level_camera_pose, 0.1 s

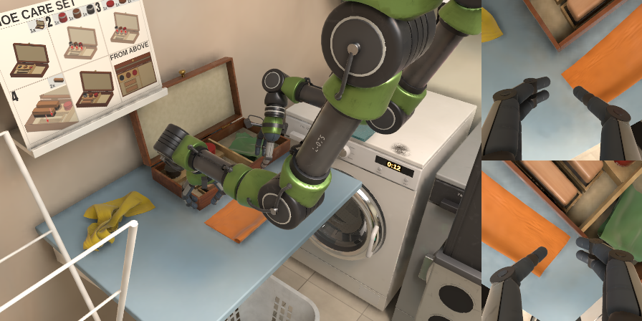R 63 839 1174, -22 98 2, -9 -4 100, 44, tips 0 -31 145, 12 30 146, -12 30 147. L -105 838 969, -5 98 18, 99 3 11, 35, tips 0 26 145, 12 -26 146, -12 -27 146. Base. Camera 1815, 0 59 81, 100 1 0
R516710544478598502491496600044t500500500i500500500m500500500 L474709492495598518599503511035t500500500i500500500m500500500 B500500500

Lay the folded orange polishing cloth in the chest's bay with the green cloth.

R514712537481598503506498600044i500501500 L470709492493598517597502523021t500487497i500510498m500509498
